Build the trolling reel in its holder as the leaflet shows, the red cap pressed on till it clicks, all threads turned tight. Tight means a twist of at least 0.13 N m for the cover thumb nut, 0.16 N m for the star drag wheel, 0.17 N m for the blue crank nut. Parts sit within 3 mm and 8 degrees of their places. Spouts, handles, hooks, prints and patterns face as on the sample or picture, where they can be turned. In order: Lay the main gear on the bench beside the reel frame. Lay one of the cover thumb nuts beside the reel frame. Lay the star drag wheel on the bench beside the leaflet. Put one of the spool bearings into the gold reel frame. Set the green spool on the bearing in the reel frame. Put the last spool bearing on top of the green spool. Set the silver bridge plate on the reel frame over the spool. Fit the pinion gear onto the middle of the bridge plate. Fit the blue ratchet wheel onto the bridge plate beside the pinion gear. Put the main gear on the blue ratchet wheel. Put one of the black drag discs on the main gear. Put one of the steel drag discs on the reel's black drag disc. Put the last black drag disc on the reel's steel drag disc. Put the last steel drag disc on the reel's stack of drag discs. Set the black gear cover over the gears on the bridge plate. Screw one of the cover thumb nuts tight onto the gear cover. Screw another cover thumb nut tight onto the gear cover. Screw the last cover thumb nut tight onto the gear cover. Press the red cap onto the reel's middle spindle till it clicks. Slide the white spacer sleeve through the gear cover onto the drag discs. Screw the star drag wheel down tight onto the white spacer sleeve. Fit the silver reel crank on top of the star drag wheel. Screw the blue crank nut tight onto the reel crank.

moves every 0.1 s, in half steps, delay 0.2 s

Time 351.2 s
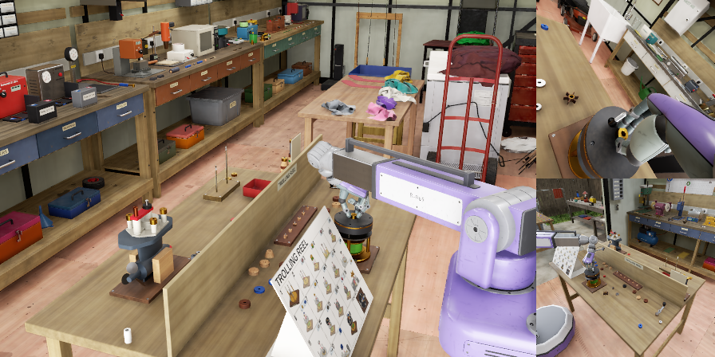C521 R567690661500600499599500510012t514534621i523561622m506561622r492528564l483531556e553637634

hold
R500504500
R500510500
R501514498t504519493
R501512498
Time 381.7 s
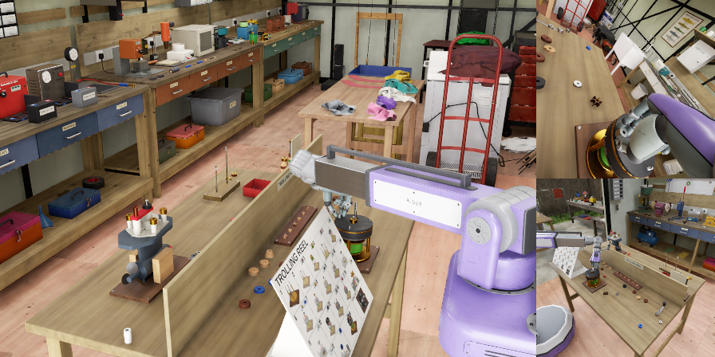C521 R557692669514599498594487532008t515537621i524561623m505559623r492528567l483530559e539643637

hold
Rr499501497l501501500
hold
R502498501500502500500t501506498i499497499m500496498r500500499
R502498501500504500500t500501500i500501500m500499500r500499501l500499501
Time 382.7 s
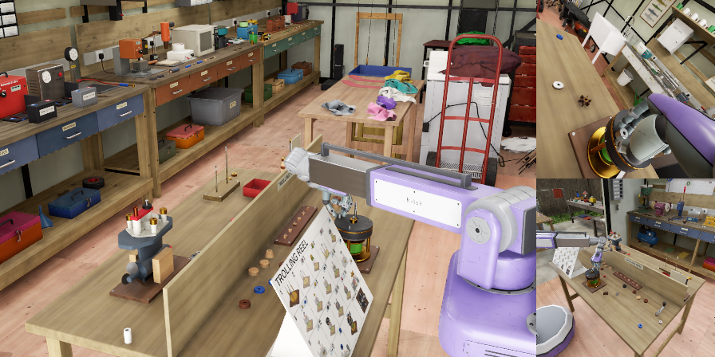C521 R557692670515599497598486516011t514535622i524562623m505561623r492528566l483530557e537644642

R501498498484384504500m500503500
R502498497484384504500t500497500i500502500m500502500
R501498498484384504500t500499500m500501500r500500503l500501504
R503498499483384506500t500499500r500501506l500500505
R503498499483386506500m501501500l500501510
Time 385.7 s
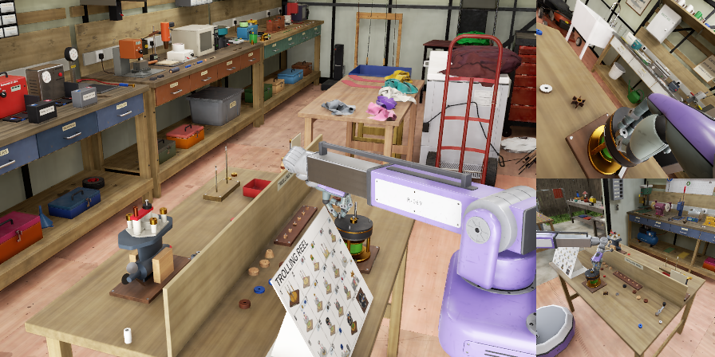C521 R557692669515599498599485500008t515537621i523560622m506560623r492528566l483531557e536644646

Rt501504499i499497499m500495498r500500498
R501498498500502500500t500502500i500499500m500498500r500500499l500500501
R501498498497496501500t500501500i500501500m500501500r500500501l500500501
R501498498493460500500t500500499
R503498499487418502500t500500499i500501500m500501499
R501498498485392502500t500499499i500501500m500501499
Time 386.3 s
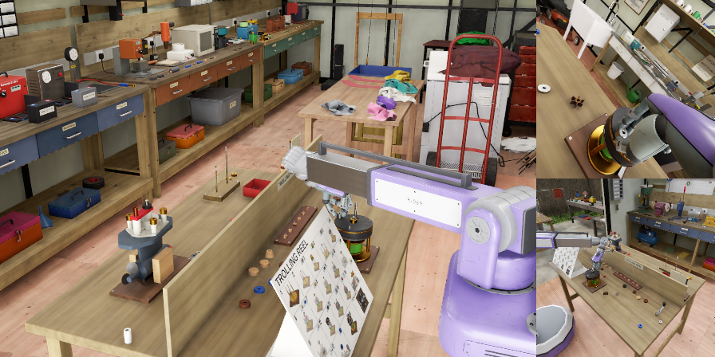C521 R557692669515599497599485502011t515535622i524561623m506561623r492528566l483531557e536644646

R501498498484384504500t500497500i500503500m500503500
R501498498484384504500t500497500m500503500
R503498499484382504500
R503498499484384504500r500500503l500500502
R503498499484384504500t500499501l499500508
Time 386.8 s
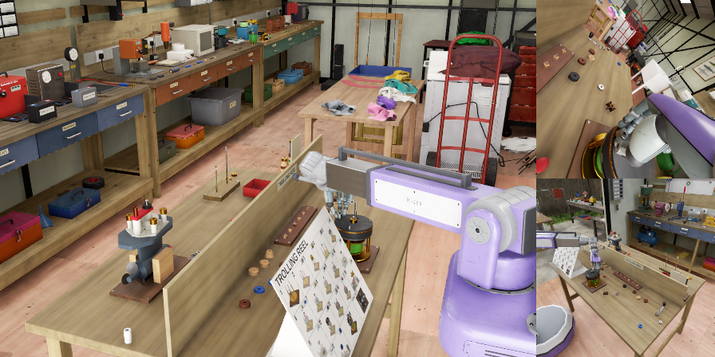C521 R557693669515599497559494581017t515532621i523564623m505564623r492528566l483531557e548642627

R501498498484384504500m501500500r499502506l499500506
R501498498483384506500r500502506l499501509
R503498499483384506500r500502506
R503496502483384506500t500502500m500499500r500502505l500502507
R501496503483386506500t500505500i500497500m500495500
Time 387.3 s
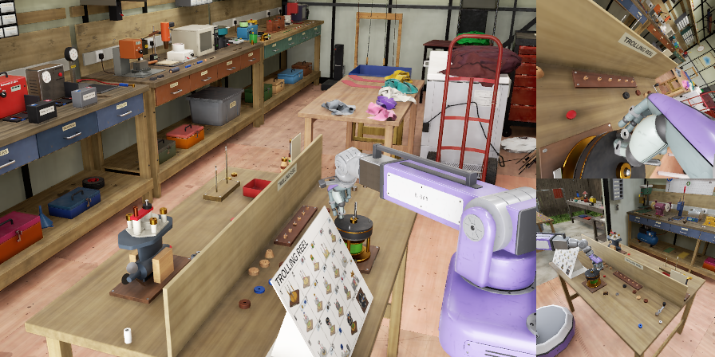C521 R557693669517599496465509593019t515531622i523565623m506565623r492530574l482531565e571638623

R501496503483392506500
R499498502487424506500t500505500i500496500m500495500
R500498500495470504500t499500499i500496499m499500500
R499500497504532500500t499505498i500499500m500498499
R501500498510582499500t500511496i500498499m500496498r500499497l501499498
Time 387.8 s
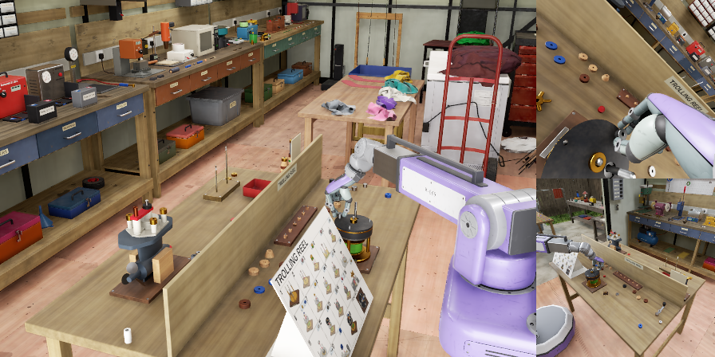C521 R557692669516599498408516537013t516533623i523561623m506560623r491532578l482532570e584636639

R498498499515610498500t501516494i499496499m500493497r500499496l501499496
R498498499518616497500i499494499m500492497l502499496
R498498499521616496500r500499496l502500496
R497498501521616496500r500499496l502500496
R497498501521616496500t503512496r500499496l501499496
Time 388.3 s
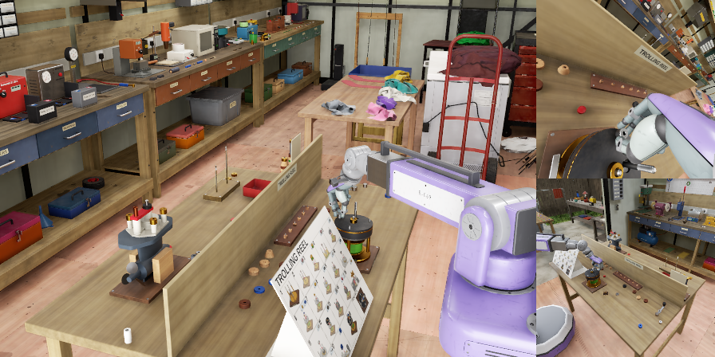C521 R557693669516599496458510590009t515536621i524560622m506560623r492531575l483531566e577637626

R497498501521618496500r500499496l501499496
R499498502519616495500t504513495m499492496r500499496l500499496
R499498502519616495500
R499498502519618495500r500499496l500500498
R499498502518618497500
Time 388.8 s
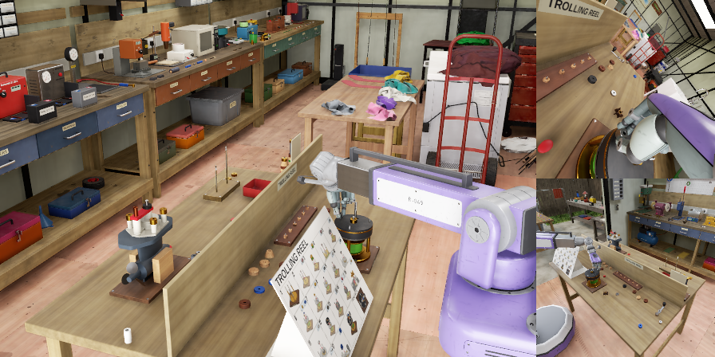C521 R557693669515599497552495585009t514536621i524559622m506560623r492529569l483530560e555641623

R499498502516618496500t504512496r500500496l500501498
R502496501515610495500
R502496501509574496500
Rt504511496i498494498r500500497
hold
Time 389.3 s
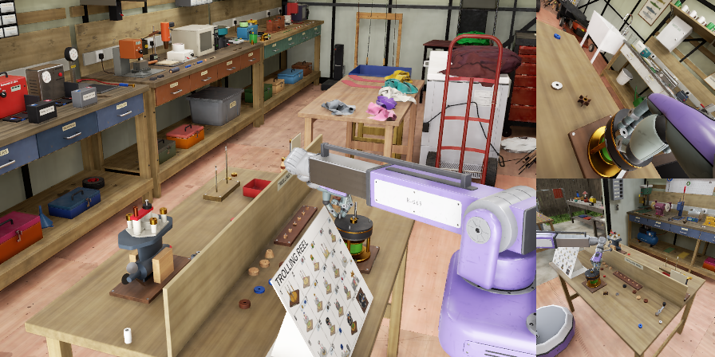C521 R557693669515599498599485506008t515536621i524560622m506560622r492529565l483531557e537644642

hold
Rt503508497m500493497
R500498500501502498500t501504499i500497500m500497499r500500499
R500498500501504498500t499500500i501500500m500501500r500500501
R500498500497480501500t500499500i500501500r500500501
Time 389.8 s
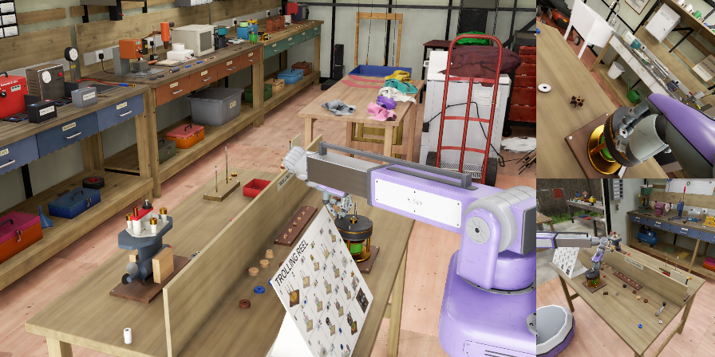C521 R557693669515599498599485500009t517536621i523561622m506559622r492529564l483531556e536644646

R503498499490438501500r499500500
R503498499485402502500t500499500i499501500m500500499r500500499
R501498498482386503500t500499500i500502500m500501500
R501498498484384504500t500499500m500501500
R501498498484384504500i500500499m500501500
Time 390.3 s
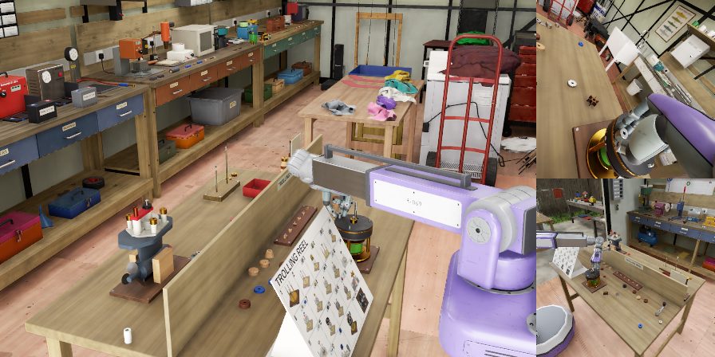C521 R557693669515599497589488543013t517534621i523562623m506562623r492529565l483531557e539644638

R501498498484384504500i500498500
R501498498484384504500
R504498498484384504500t500499500i500499500m500501500r500500501l500500501
R503498499483384506500
R503498499483384506500
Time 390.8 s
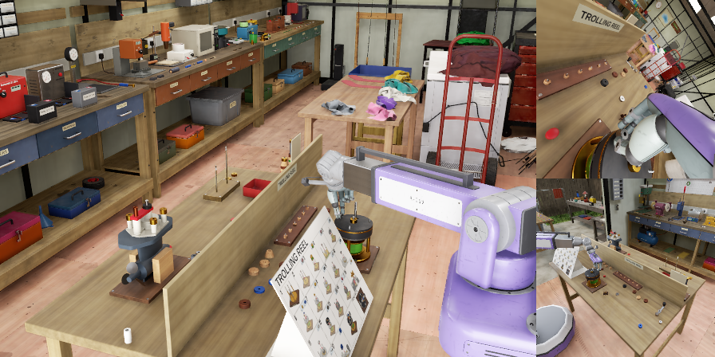C521 R557693669516599496513501599014t517533621i523562623m506563623r492529565l483531557e559640622

R502498501483384506500t499499500i500502500m500501500r500500503l500499504
R502498501483384506500t498502500i501497499m500497500r499503512l499501514
R501498503481384508500t498504500m500496500
R499496502484406507500l500502509
R500496500490446506500t500499500i500503501
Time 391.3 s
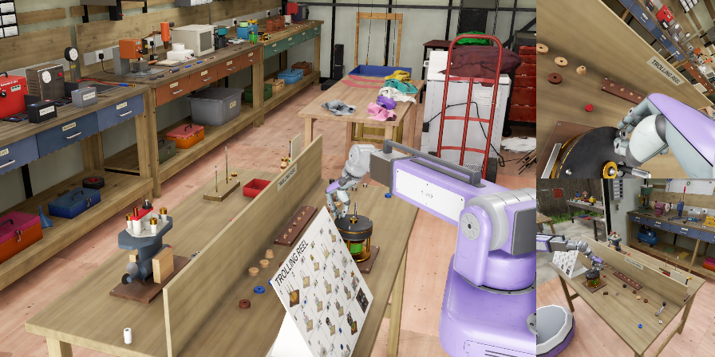C521 R557693669517598498425515565014t516532622i524561622m506563623r492530573l482531565e579637630

R500498500499502502500t500506498i499502500m500499499r500500499l501501500
R500500500507560500500t500512496i499498500m500496498r500499496l501500497
R499500497514598497500t501516494i499495498m500494497l502499496
R498498496518614497500t501514495i499495499r500499496
R497498498520616498500t503513495i499494499m500495498r500499496l502499496
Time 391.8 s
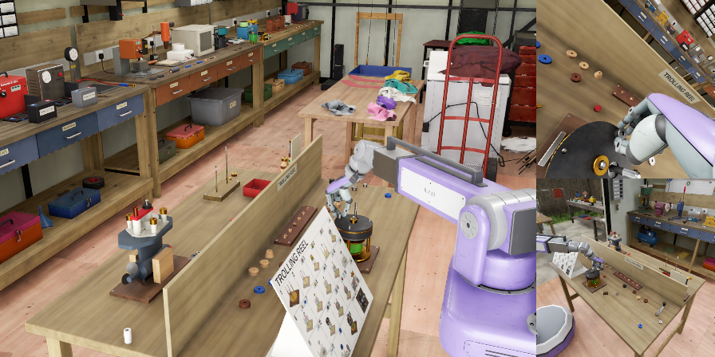C521 R558693669516599497420515558011t515534622i524561622m506559622r492531576l482532568e583637636

R496498500520618498500r500499496l501499496
R496498500520616498500m500494498r500499496l501499496
R497498501519616495500r500499496l501499496
R497498501519618495500t504513496r500499496
R497498501519620495500
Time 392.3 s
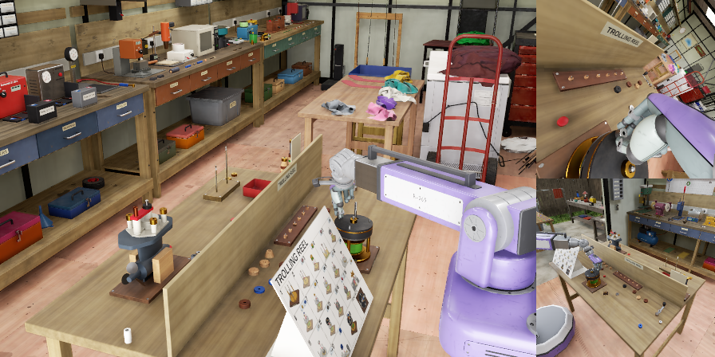C521 R557693669514599497504503600009t514536621i524560622m506559622r492530571l483530562e567639622

R499498502519618495500t505512496m499493497r500499496l500501498
R499498502517618494500
R499498502517618494500r500500496
R499498502517618494500r500500496l500501499
R499498502514594497500
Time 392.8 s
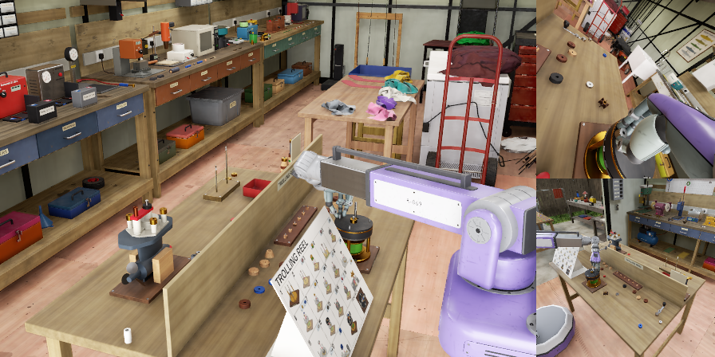C521 R557692669514599498586489550008t515536621i524560622m506559622r492528567l483530558e544643631

R502498501507552497500
hold
hold
hold
R500498500500504500500t502506498i499497499m500497498r500500499
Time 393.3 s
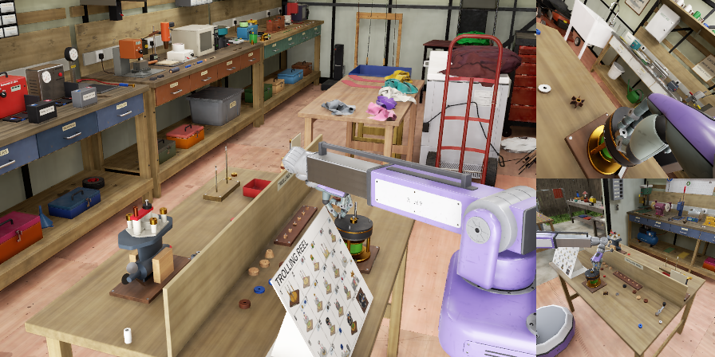C521 R557693669515599498599485500008t515536621i524560622m505559622r492529564l483531557e536644646

R500498500500498500500t500501500i500501500m500499500r500500501
R502498501495460501500t500499500m500501500r499500500
R503498499487418502500r500500499
R501498498483392501500t500499500i500501500m500501500r500500499
R501500498483384501500t500499500
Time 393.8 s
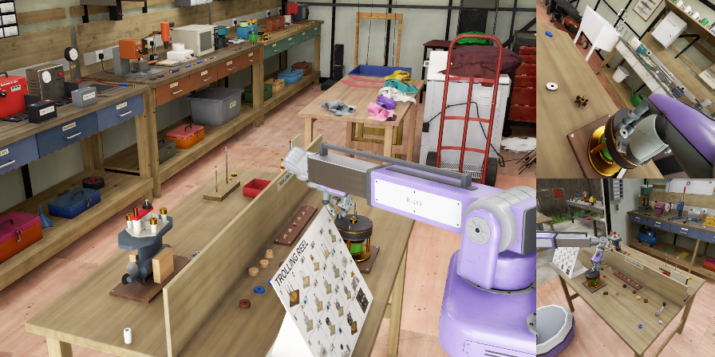C521 R557692669515599498598486516011t515535621i524561623m505561623r492529565l483531557e537644644

R501498498484384504500t500497500i500503501m500503500
R503498499484386504500m500502499
R503498499484384504500
R501498498484384504500i500502500r500500503l499501504
R502498497483384506500i500501500m501501501l500500508
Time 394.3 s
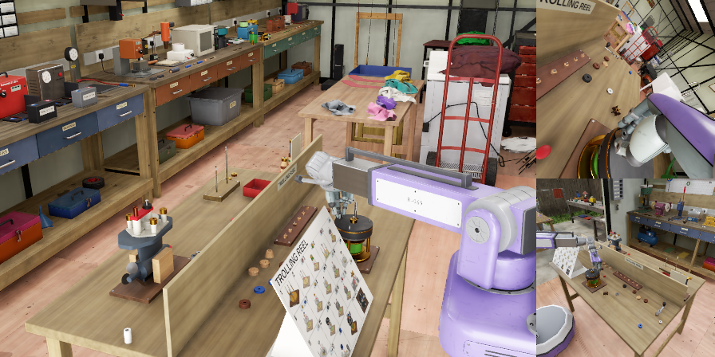C521 R557693669516599497541496591017t515532621i524564623m505564622r492529565l483531557e552641625

R503498499483384506500t500499501m501501501r499502509l500499508
R503498499483384506500l500500506
R502498501483386506500t500501501i500497500m500499500r499503508l500502508
R502498501481386505500t500505500i500494499m500495500l500502506
R501498503481390505500t500506500m500495500
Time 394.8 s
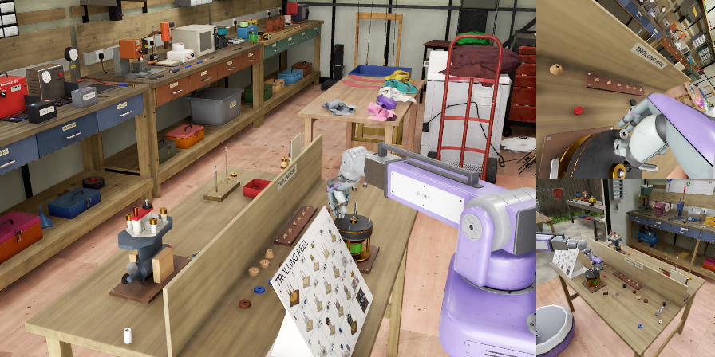C521 R557693669517599497448511584019t515531622i524565623m506565623r492530574l482531565e575638625

R499498502487424506500i500496499m500495500r500500501
R500498500492470505500t500500499
R499498497502532501500t500505498i499502500m500498499
R498500499510582499500t500511496i499500500m500496498r500499497l501500498
R499500497517610499500t501516494i499497499m500494497r500499496l501499496
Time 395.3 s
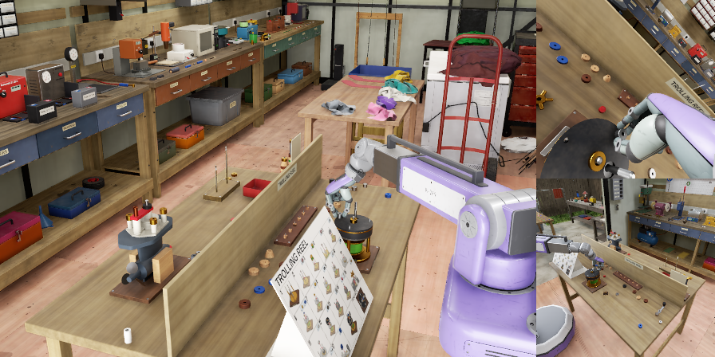C521 R557692669516599498409516538012t516533623i524560622m506560623r491532578l482532570e584637640

R499498497520616498500t502516494i499494499m500494497r500499496l502499496
R497498498520618498500r500499496l502499496
R496498500518616497500i499493498m499493497r500499496l502500496
R497498501519618495500r500499496l501499496
R497498501519618495500r500499496l501499496
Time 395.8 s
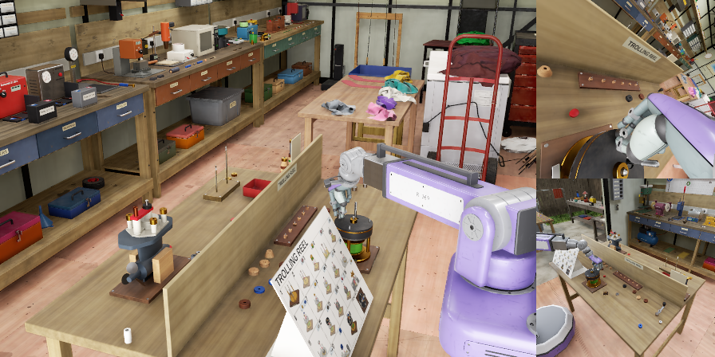C521 R557693669515599497476507597009t514536621i524561622m506559623r492530574l483531565e574638624

R497498501519620495500r500499496l500499496
R499498502519618495500
R499498502519618495500t504513496r500499496l500500498
R499498502517618494500r500499496l500501498
R499498502517618494500
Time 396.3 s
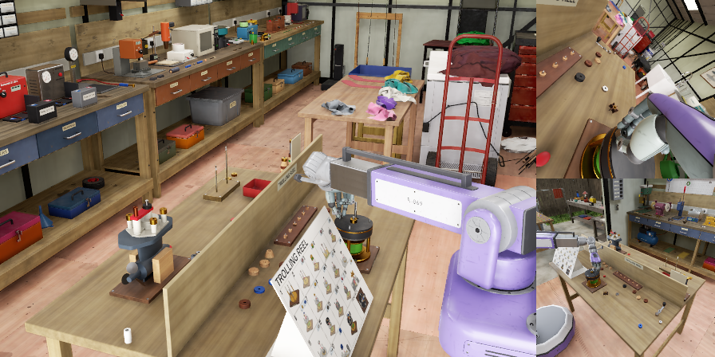C521 R557693669514599497567492574008t514536621i524560622m505559623r492529569l483530559e551642626

R501498503516612496500r500500496
R502498501509574496500
Rt504511496m500491496
R503498499499508497500
hold
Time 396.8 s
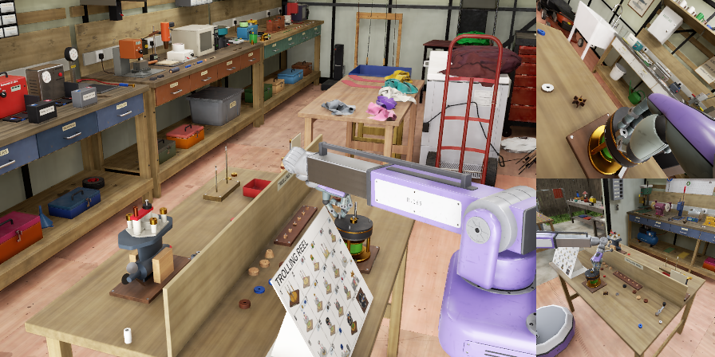C521 R557693669515599498599485501008t514537621i524560622m505560623r492528565l483531557e536644645

hold
R502498501500502500500t501506498i499497499m500496498
R502498501500496500500t499500500i500501500m500501500r500500501
R503498499495460501500t500499500r500500501
R501498498487418502500i500501500r500500499
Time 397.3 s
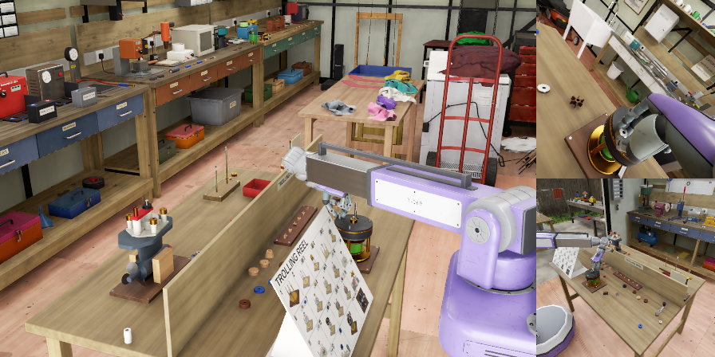C521 R557693669515599498599485499009t515536621i524561622m506560623r492528565l483531557e536644646

R501498498482392503500t501499500i500501500m500501500r500500499
R501498498482384503500i500502500
R503498499484384504500t500498499i500503500m500502499
R501498498484384504500i500501500m500502499
R501498498484386504500t499498500i500499500m500501500
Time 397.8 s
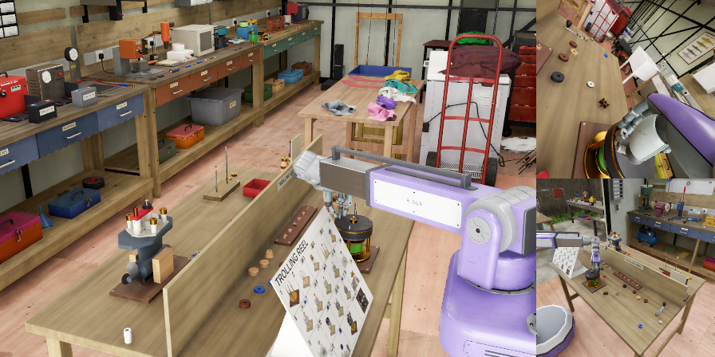C521 R557693669515599496579490560013t516534622i524562622m505562623r492528565l483531557e544643631

R503498499484384504500m500501500r500500501l500500501
R503498499483384506500t499498500i500500501m500501500r500501506l500500506
R503498499483386506500t500499500m501501500l500500505
R503498499483386506500i500502500m501501500r500500506l500501509
R502498501483384506500t500501501i500499500m501499500r499502508l499502510
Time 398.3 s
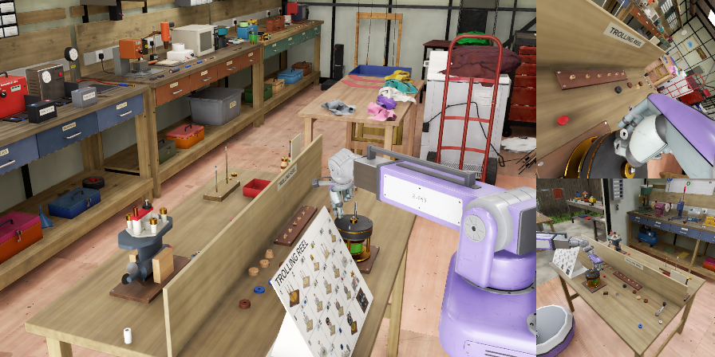C521 R557693669517599496484506598017t515531621i524563623m505564623r492529569l483531560e567639622

R499498502481386508500t500504501i500495499m500496500
R499498502481392508500i500494499
R500498500487426506500t500505500m500496500
R500498500493470503500t500504498i499501500m500500499r500500499
R499498497503534499500t501512495i499497499m500496498r500499497l501499498
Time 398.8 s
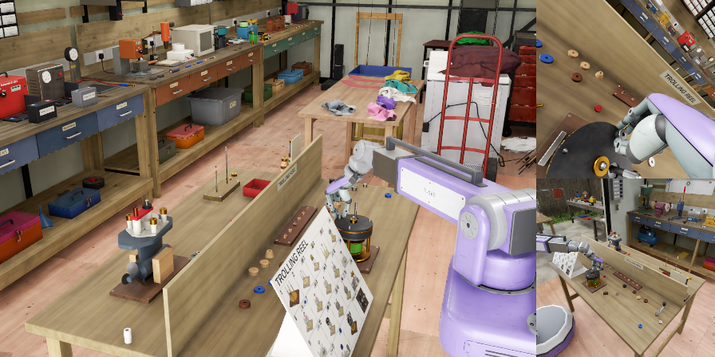C521 R557693669517599498415515550013t515532623i524560622m506561623r491531578l482532570e583637636

R498500499510582499500t501518492i498493498m499493496r500499496l501499496
R499498497517610499500t501516494m500494498r500499496l502499496
R498498499518616497500t503518493i498492498m500493498r500499496l502499496
R498498499518618497500t503520492i498490497m500492497r500499496l502500496
R497498501520618498500t503520491i498489496m499491495r500499496l501499496
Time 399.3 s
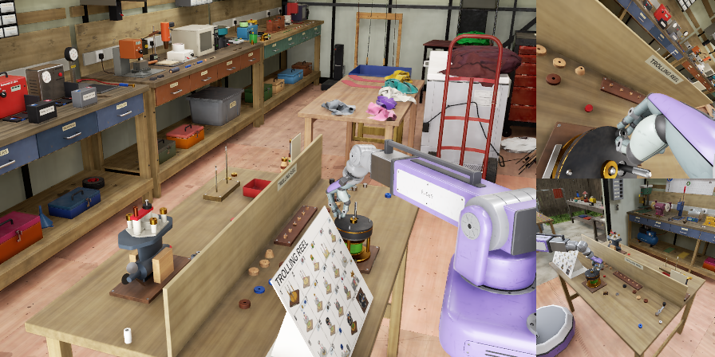C521 R557693669516599497433513573009t515535621i524559622m506559621r491530576l482532567e580637630

R497498501521618496500i498489497r500499496l501499496
R497498501519618495500t504518492i498490497m500491496r500499496l500499496
R499498502519618495500t504519492m500491496r500499496
R499498502519618495500i498489497r500499496l500500498
R499498502519618495500t504517493i498490497r500500496l500501498
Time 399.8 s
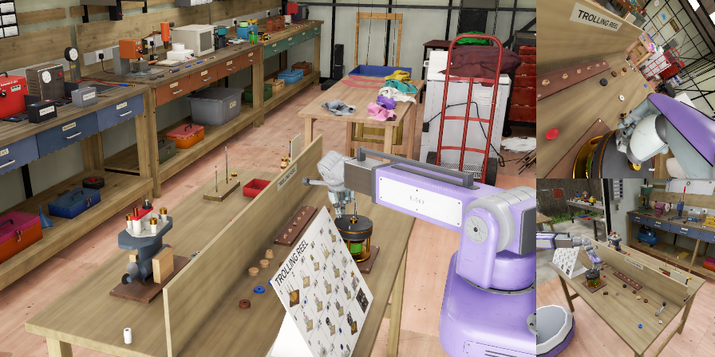C521 R557693669514599497534498594008t514536621i523559622m506560622r492529570l484530560e560640622

R500498500519618495500
R500498500517618494500t504515494i499492498m500491496r500500497
R500498500515612495500t504514495r500500497
R500496500509574496500r500500497
R500496500504534498500
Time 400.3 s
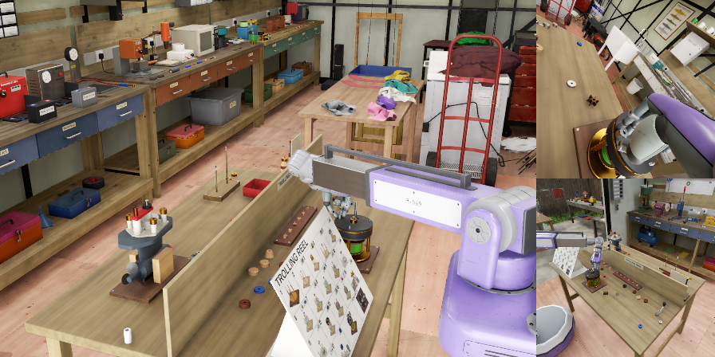C521 R557693669514599498596486523008t514537621i524559622m506560622r492528566l483531557e540644637

R501496498501508498500
Rt504510497i498494498m499493496r500501498
R501498498t504506498i498495499m499494497
Rt502503499i499498499m500497498r500500499
R501498498500502500500t499500500i501500500m501500501r500499500l500500501
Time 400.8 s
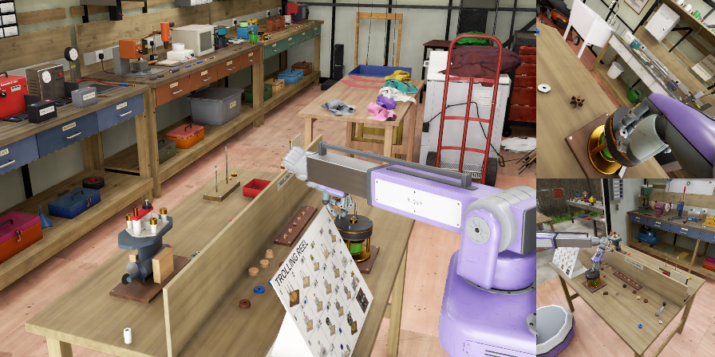C521 R557693669515599498599485500008t514536621i524559622m506560622r492529565l483531557e536644646

R501498498497480501500t499500500m501501501l500500501
R501498498490438501500t499500500i500501500m500501500l501500500
R501498498485402502500t500500499m500501499l500500499
R501498498483386501500t500499499m500501499
R501498498484384504500t500497500i500503501m500503500
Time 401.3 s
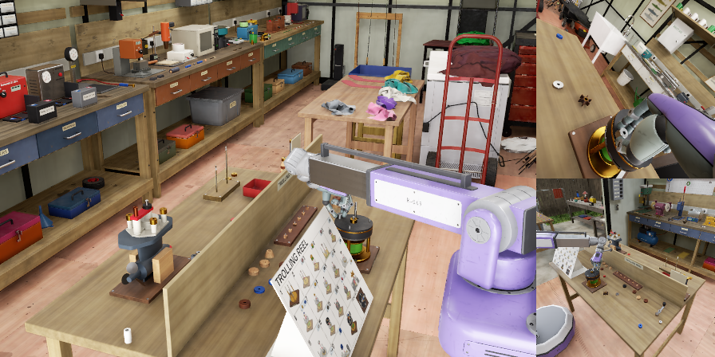C521 R557693669515599497598486516011t514535621i525560622m506562623r492528565l483531557e537644642

R501498498484384504500t499497500m500503500
R503498499484384504500m500502500l500500501
R503498499484382504500t500499500i500502500r500500503l500500502
R503498499483384506500t501499501r499502507l500500508
R503496499483386506500l500501511
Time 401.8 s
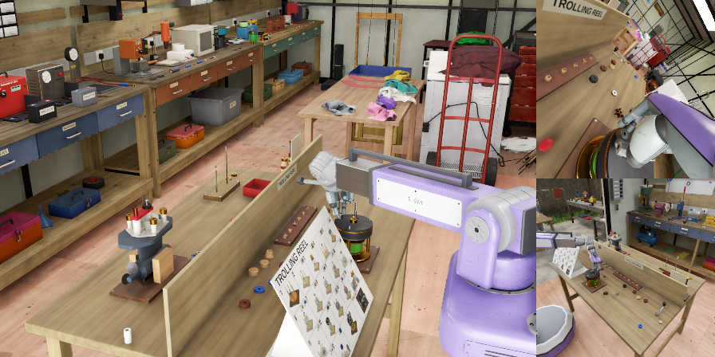C521 R557693669516599496542497591018t514531621i524564623m506565622r492528565l483531556e555641624

R503498499484384507500r500502506l500501508
R503498499484384507500m500500501r500501503l500501506
R502498501483386506500t500503500i500494499m500498501r500502505l500501506
R501498503481384505500t500505500i500493499m500496500
R499496502485404505500m500495500
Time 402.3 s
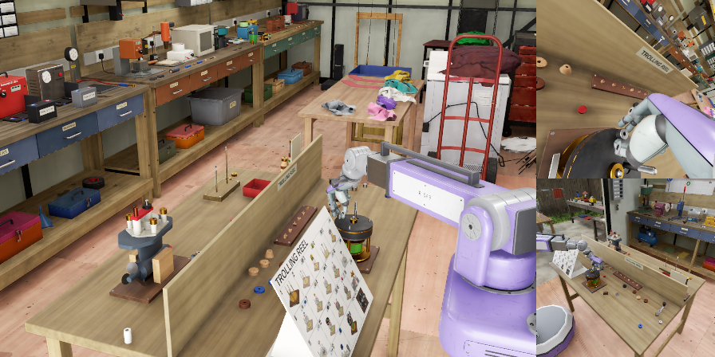C521 R557693669517599497440512579019t515530622i524565623m506565623r492530575l482532567e577638626

R499496502492444505500t500502500m500495500
R500498500499502502500t501508497i499496499m500497499r500499498l500500499
R500500500507560500500t501517493i498493498m500494497r500499496l501499497
R499500497513600498500t502521490i498491497m499493495l501499496
R499498497518614497500t502518493m499494497r500499496l502499496
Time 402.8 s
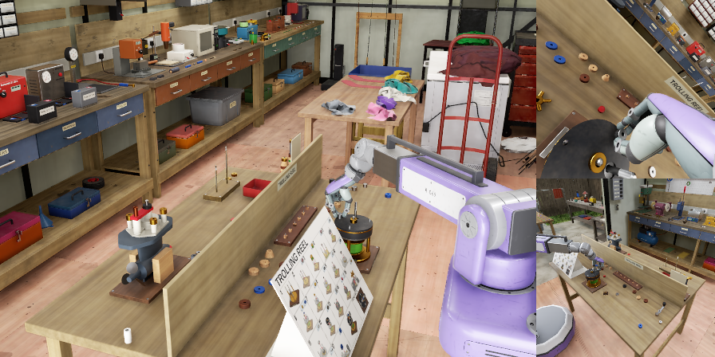C521 R557693669516599497412516544011t516533622i524558622m506560623r491531578l482532570e584637639

R498498499520616498500t503518493i498490497m499492497r500499496l502500496
R497498501521614496500t504521491i497488496m500490496r500499496l501500496
R497498501519616495500i497487496r500499496l501499496
R499498502519618495500i497488496r500499496l500499496
R500498500519618495500t505519493i498489497m500491496r500499496l500500496
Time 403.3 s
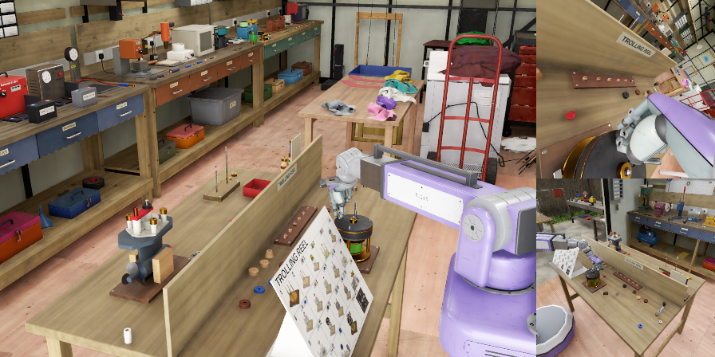C521 R557693669515599496485506599008t514536621i524558622m506559622r492530572l484531563e571638623

R500498500519618495500t505517493i498491497m500492496r500499496
R500498500519618495500t505515495i499492498m500493497r500499496
R500498500519618495500t505513496i498493498m499494497r500500496l500500498
R500498500517618494500t505511496i498494498r500500496
R500498500516618496500t505509497m499494498
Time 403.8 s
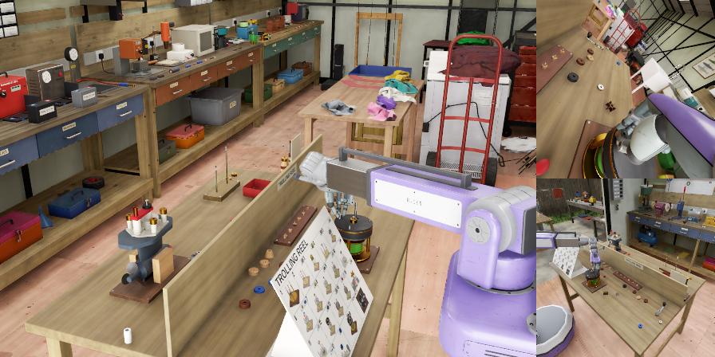C521 R557693669514599498574491566008t513536621i524557622m507560623r492528567l483531558e548642627

R501496498512594496500i499494498m500493497r500500497
R501496498507550497500t506510497i498492498m500492497
R501496498501516498500t506511496i498491497
Rt506512496i498490497m500491496
R501498498
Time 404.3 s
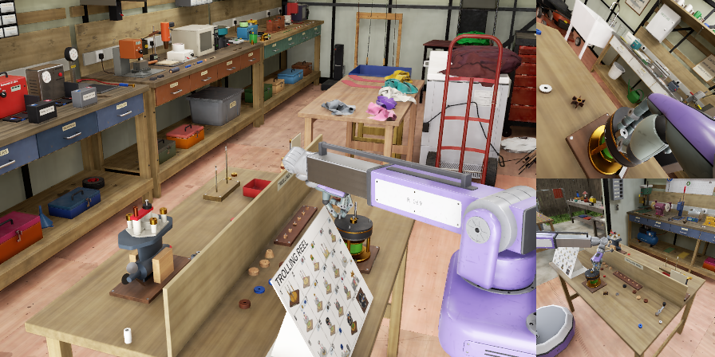C521 R557693669515599498599485500008t514536621i524559622m506560623r492529564l483531556e536644646

Rt505513495i498489497
Ri497490497
Rt502507498i498495498m500496498r500500499
R501498498501504498500t499500500i500501500m499500500r500500501
R501498498497482501500t500499500m500501500r499500500
R501498498490438501500i500501500m500501500r500500499
R501498498485400502500t501499500i500501500r500500499
